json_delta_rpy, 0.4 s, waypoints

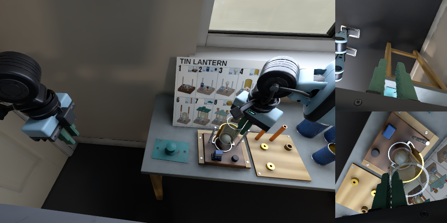R 494 -201 170, 1 0 -100, 67 74 0, 4. L 391 304 206, 0 1 -100, 100 7 0, 17. Base. Head 6 50. Camera 199 8 582, 64 7 -77, 11 -99 0

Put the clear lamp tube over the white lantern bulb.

{"right": {"position": {"x": 0.0, "y": -0.1, "z": -40.6}, "rotation": {"roll": 0.1, "pitch": -0.1, "yaw": 0.0}, "grip": 0.00}, "base": {"forward": -0.1, "left": -0.1, "turn_left": 0.0}}
